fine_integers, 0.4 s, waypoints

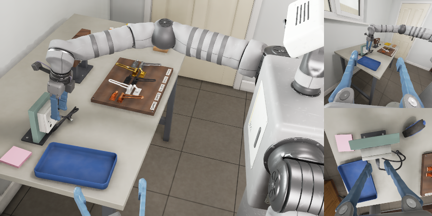R 730 -209 134, 15 -8 -99, -9 -99 7, 40. L 423 252 328, 38 -92 -7, -92 -39 -1, 124. Camera 294 758 960, 6 -79 -61, -99 -14 9
72962,-20940,13428,30534,-1254,2315,3989,42279,25197,32794,15528,-10423,14567,12400

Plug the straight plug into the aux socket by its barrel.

67885,-20054,19839,30535,-1303,2298,3989,42275,25187,32794,15530,-10423,14566,12400
